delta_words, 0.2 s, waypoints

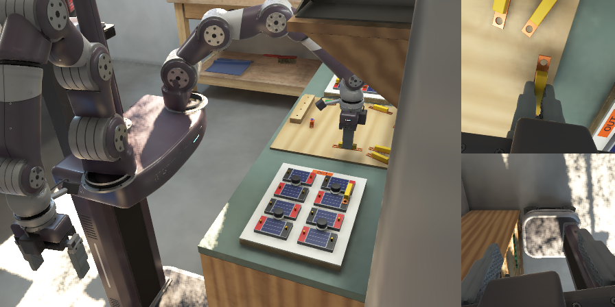R -381 623 571, 0 100 1, -97 0 24, 94. L 311 723 1103, 1 100 0, -36 1 -93, 11. Base. Camera 782, -4 56 83, 100 7 0

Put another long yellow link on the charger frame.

R left 1 tipaway 0 L left 18 up 30 near 32 cw 9 close 11 B500500500
